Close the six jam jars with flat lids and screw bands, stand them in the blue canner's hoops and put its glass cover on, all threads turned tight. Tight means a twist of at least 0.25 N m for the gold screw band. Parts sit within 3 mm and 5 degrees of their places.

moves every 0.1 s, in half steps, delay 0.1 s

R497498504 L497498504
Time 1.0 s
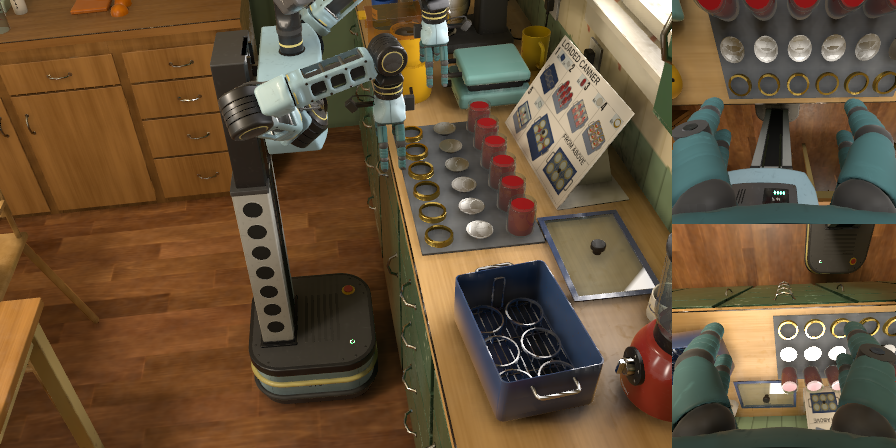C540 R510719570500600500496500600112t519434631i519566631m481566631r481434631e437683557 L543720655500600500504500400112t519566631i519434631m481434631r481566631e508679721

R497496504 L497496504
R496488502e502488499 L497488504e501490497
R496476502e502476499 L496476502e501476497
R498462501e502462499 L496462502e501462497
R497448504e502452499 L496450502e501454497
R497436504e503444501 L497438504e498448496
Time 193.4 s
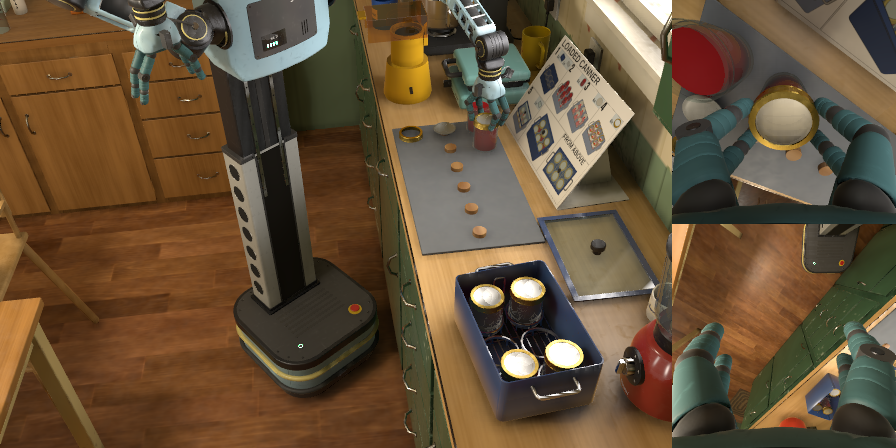C540 R399669567500600500577500564112t519434631i519566631m481566631r481434631e345634616 L582769669500600500544500410056t520536630i519464631m481464631r481535631e551688733

L502516502500628500500e502496496
L502516502500620500500
L502516502500586500500
hold
hold
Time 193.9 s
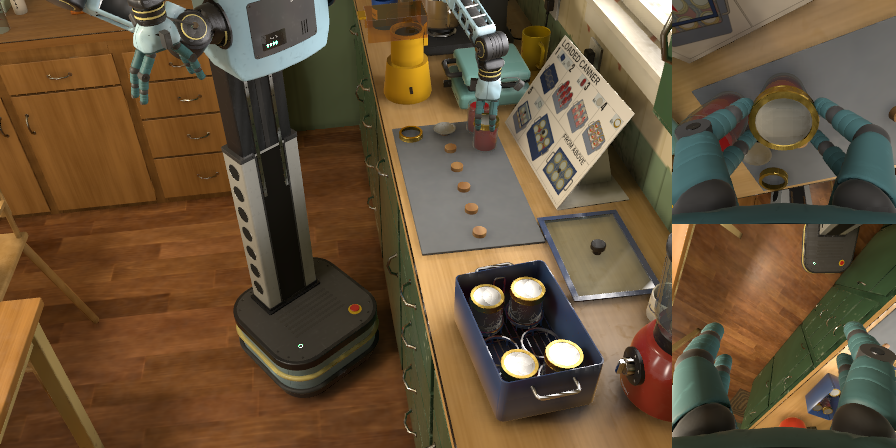C540 R399669567500600500577500564112t519434631i519566631m481566631r481434631e345634616 L582769669500600500468500405056t520536630i519464631m481464631r481535631e552687733

hold
hold
L500516500500504500500
L500520500500530500500
L502524500500558500500
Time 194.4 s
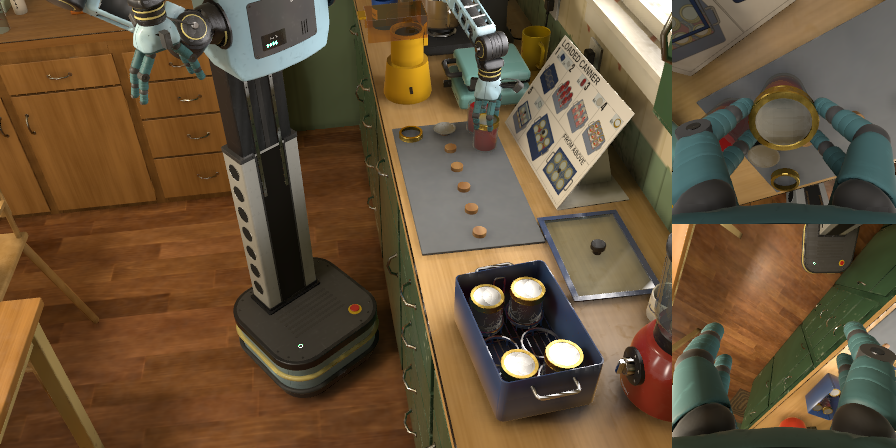C540 R399669567500600500577500564112t519434631i519566631m481566631r481434631e345634616 L582770669500600500460500408056t520536630i519464631m481464631r481535631e552687733

L502526500500580502500
L502526500500590502500
L502528500500592502500
L502528500500592500500
L502528502500592500500
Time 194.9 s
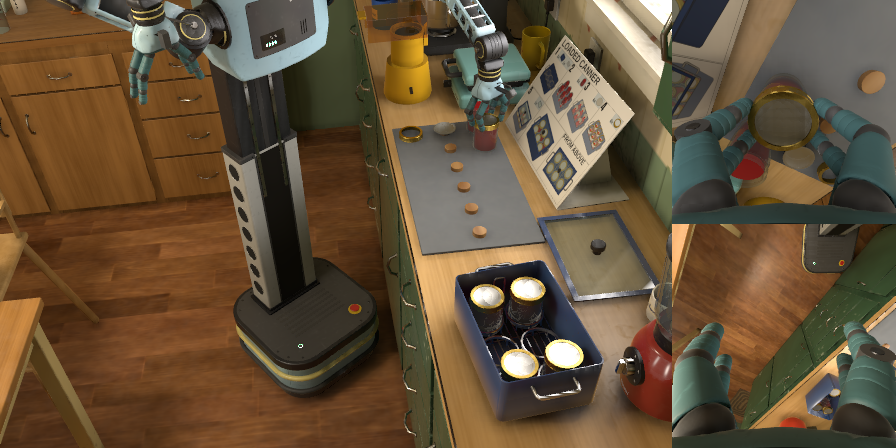C540 R399669568500600500577500564112t519434631i519566631m481566631r481434631e345634616 L582770669501600500416500446056t520535630i519463631m481464631r481534631e552687733

L502528500500594502500
L502530500502594502500
L502530500502592502500
L500528500502592502500
L500528504502590502500
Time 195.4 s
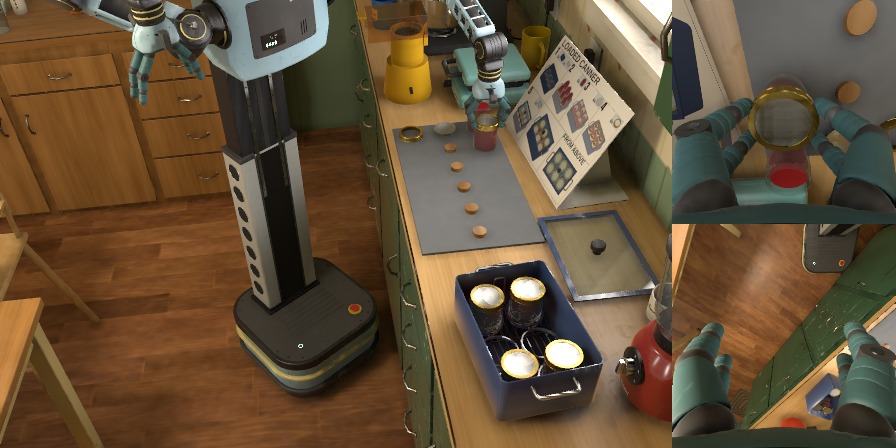C540 R399670567500600500577500564112t519434631i519566631m481566631r481434631e345634616 L582770668501600499401501516056t520535630i519463631m481464630r481534631e552687733

L500530504502576502500
L502530506502556502500
L502530506502540502500
L506504500500490500500
hold
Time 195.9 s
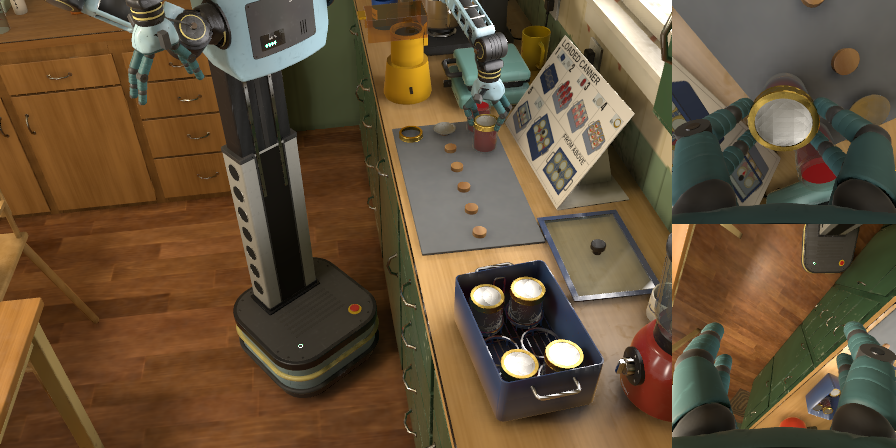C540 R399670567500600500577500564112t519434631i519566631m481566631r481434631e345634616 L582770668501600499414501552056t520535630i519463631m481464630r481534631e552687733

hold
hold
hold
L496474502504504502500
L486440501508512505500
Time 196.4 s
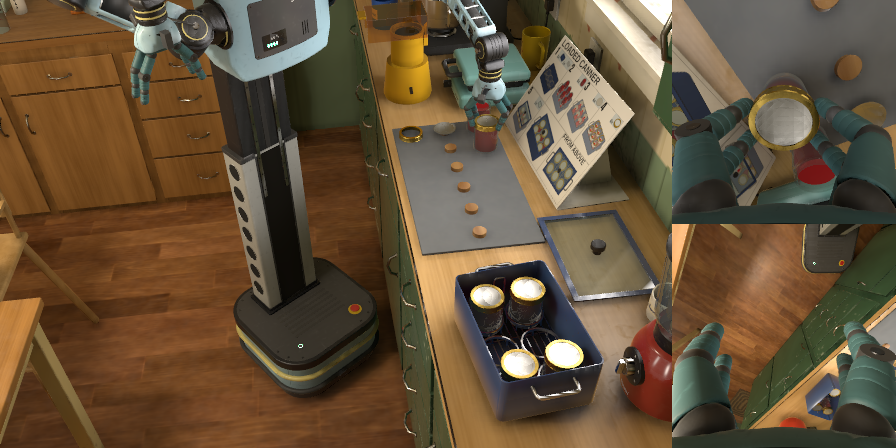C540 R400669567500600500577500564112t519434631i519566631m481566631r481434631e345634616 L582770668501600499410501543056t520536630i519463631m481464630r481534631e552687733

L464402493519528510500
L439376487531544513500
L419370483539554513500
L417376481539554511500
L429402486534542507500
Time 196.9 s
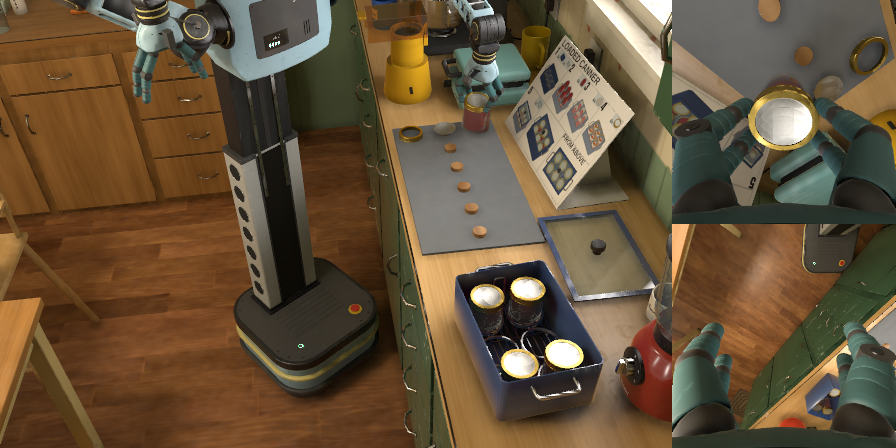C540 R400669567500600500577500564112t519434631i519566631m481566631r481434631e345634617 L571747666496598520427483566056t520536630i519463631m481464630r481534631e554685729

L449428490524528504500
L470456496
L486478501506506500500
hold
hold
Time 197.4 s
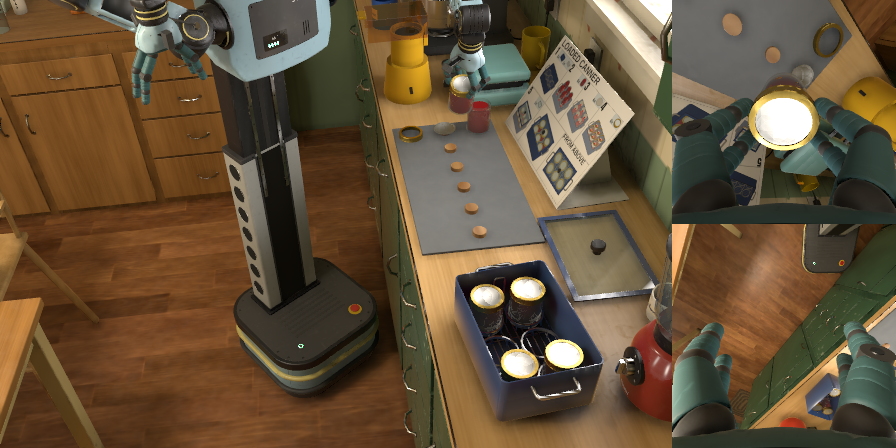C540 R400669567500600500577500564112t519434631i519566631m481566631r481434631e345634617 L564738665498595530436475573056t520536630i519463631m481464630r481534631e555686724

hold
hold
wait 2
L496498500
hold
hold
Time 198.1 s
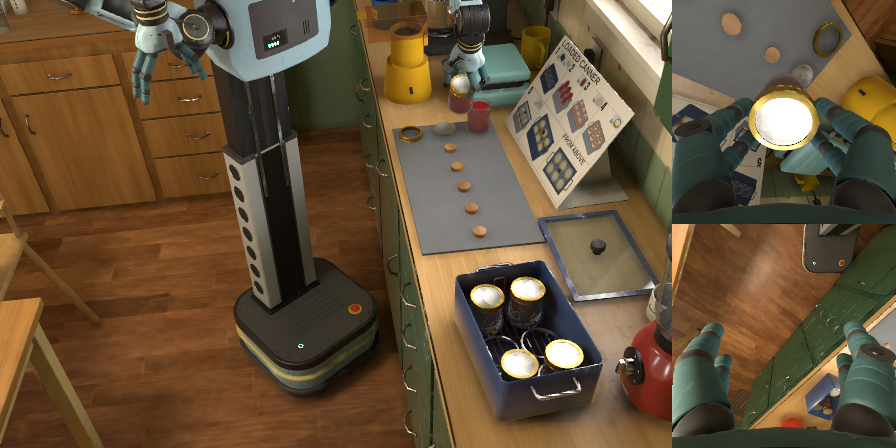C540 R400669567500600500577500564112t519434631i519566631m481566631r481434631e345634617 L564738665498595531436475573056t520536630i519463631m481464630r481534631e555686724

hold
hold
B503498500
B509494500
B516489500
B523484500
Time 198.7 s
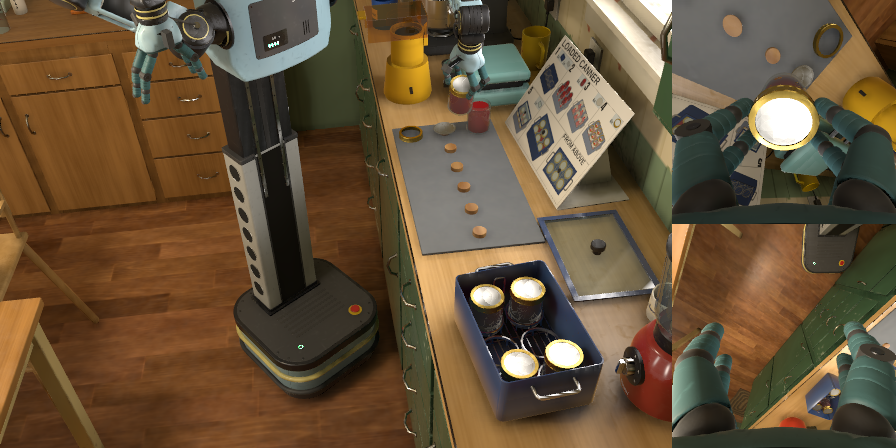C540 R400669567500600500577500564112t519434631i519566631m481566631r481434631e345634615 L564738664498595530436475573056t520536630i519463631m481464630r481534631e556686722

B529479500
B535475500
B540472500
B545469500
B549466500
